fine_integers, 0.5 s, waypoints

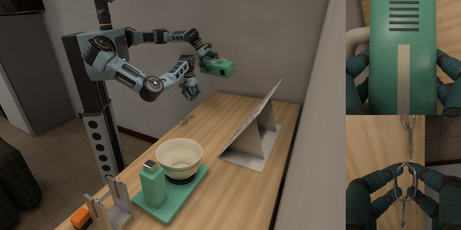R 473 17 147, 8 7 -99, -80 60 -2, 6, tips 19 -8 129, 19 14 130, -19 13 130, -19 -10 130. L 612 171 286, 56 -15 -82, -67 -66 -34, 64, tips 19 40 131, 19 -41 131, -19 -41 131, -19 40 131. Base. Camera 459 -1097 625, -8 88 -47, 100 5 -8
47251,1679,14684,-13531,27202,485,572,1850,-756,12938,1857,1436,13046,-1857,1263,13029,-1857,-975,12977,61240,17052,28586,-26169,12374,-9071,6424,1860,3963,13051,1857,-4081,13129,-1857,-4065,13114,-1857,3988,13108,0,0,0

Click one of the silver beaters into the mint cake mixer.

46267,10389,21004,-11273,26129,1575,0,1851,2740,10094,1857,-3541,8058,-1857,-3636,8126,-1857,3605,8192,61177,17065,28795,-26138,12364,-9122,4942,1859,-539,11445,1857,2294,9527,-1857,2304,9411,-1857,-2305,9605,8,-1,2
